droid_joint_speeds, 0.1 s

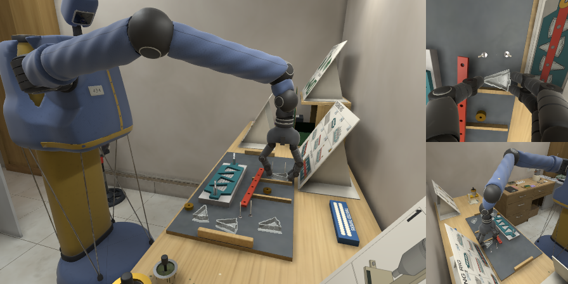R joints 103 11 -119 64 -71 23 142, 961 -58 43, 0 0 -100, 100 4 0, 53, tips 0 -39 176, 15 37 178, -15 37 178. Torso joints 599. Base. Camera 994 -902 428, -31 90 -31, 95 32 -2

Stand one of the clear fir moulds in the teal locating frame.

[0.25, 0.23, -0.04, 0.60, 0.10, -0.07, 0.33, 0.75, 0.000, 0.000, 0.000, 0.000, 0.000, 0.000, 0.000, 0.000, 0.000, -0.002, 0.000, 0.000, 0.00]
